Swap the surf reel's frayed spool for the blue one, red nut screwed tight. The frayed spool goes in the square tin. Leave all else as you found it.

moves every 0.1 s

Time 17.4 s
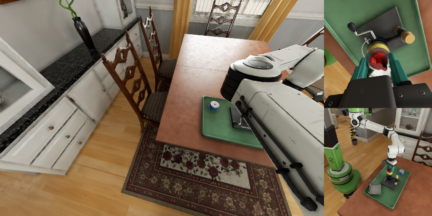C555 R630607330500600500559500581045e554541301

R501500500500557500500e501496501
R500500500500557500500
R500499500500557500500
R500499499500557500500e500495501
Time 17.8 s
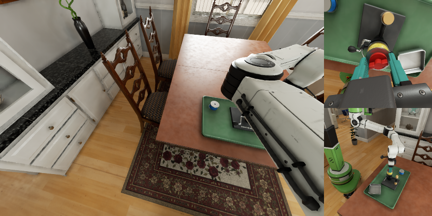C555 R631607330500600500599500511045e554540302

R500500499500557500500
R500500500500557500500
R500500500500557501500e500496500
R500499500500557501500
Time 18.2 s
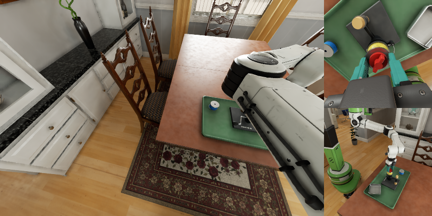C555 R631607330500600500576500434045e554539302

R500499500500557500500e501495501
R500500500500557500500
R500499500500557500500
R500500499500557500500e501496501
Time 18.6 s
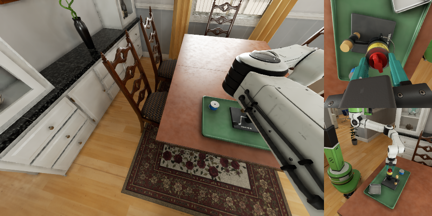C555 R631607330500600500503500400045e554538302

R500500500500556500500
R500499500500556500500
R500500500500557500500e500499500
R500500500500557500500
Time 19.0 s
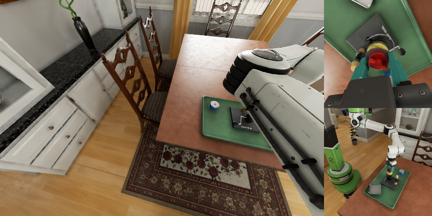C555 R631607330500600500436500423045e554537302

R500499500500557500500e502496501
R500500499500557500500
R500499500500557500500
R500500500500557500500e500499500
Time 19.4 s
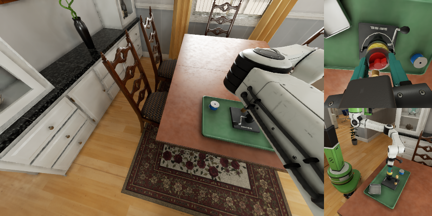C555 R631607330500600500400500505045e554536302

R500500500500555500500
R500500499500547500500
R500499499500536500500e499498500
R500499500500520500500
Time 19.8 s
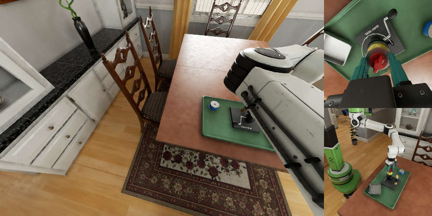C555 R631607330500600500422500562045e554536302

R500499500500507500500
hold
R500500500500500500500
hold
R500500500500500500482
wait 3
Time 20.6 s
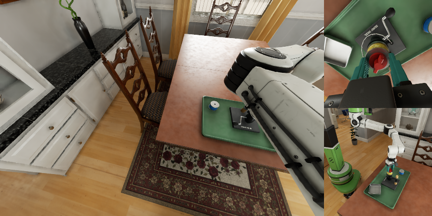C555 R631607330500600500423500564045e554535302

hold
hold
hold
R500499500500491500500
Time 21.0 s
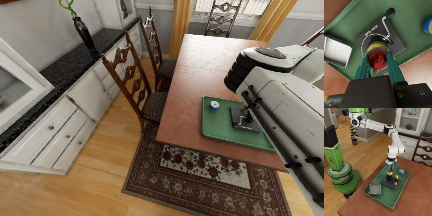C555 R631607330500600500423500564037e554535302

R500499500500478500500
R500499500500463500500e499498500
R500499500500452500500
R500499500500446500500
